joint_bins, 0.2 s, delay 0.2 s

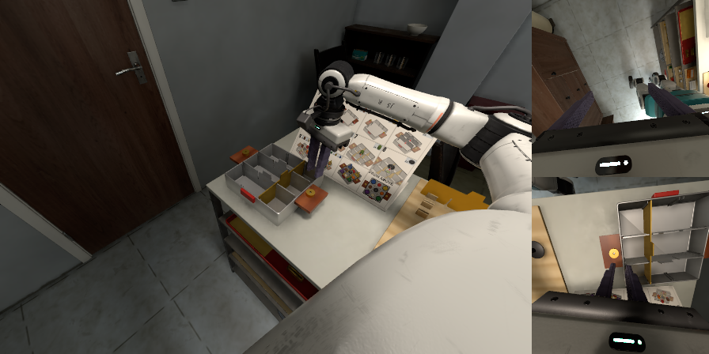R joints 53 70 -49 99 -101 98 -64, 437 -427 147, 1 0 -100, 100 -5 1, 24. L joints -1 130 40 100 -40 111 -144, 301 322 496, 0 0 -100, 0 -100 0, 128. Torso joints 403. Base. Head -34 45. Camera 137 -46 574, 59 -40 -70, -57 -82 0

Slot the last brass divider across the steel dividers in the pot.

114 165 126 141 147 105 140 47 128 128 128 128 128 128 128 255 128 128 128 128 128 128
